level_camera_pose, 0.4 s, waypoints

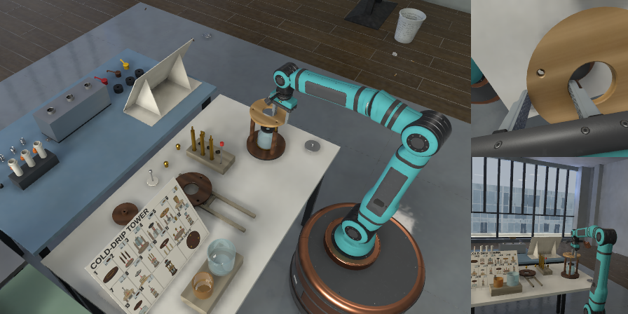R 220 1113 1208, 0 100 0, -75 0 67, 58. Base. Camera 1340, 2 75 66, 100 -2 0
R555778552500600500425500567058 B500500500

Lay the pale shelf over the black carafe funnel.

R555781552500600500424500565045
